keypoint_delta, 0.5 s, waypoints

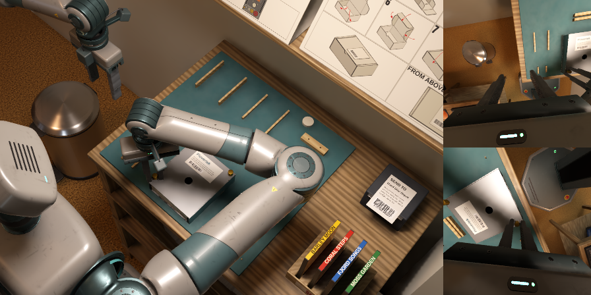R -130 1262 662, 0 100 0, -97 0 -23, 18. L -256 1146 853, 0 100 0, 75 0 -67, 72. Base. Camera 1331, 3 86 51, 100 -3 0

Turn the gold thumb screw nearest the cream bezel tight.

R500500500486501521515501478 L500500500500500500500500500
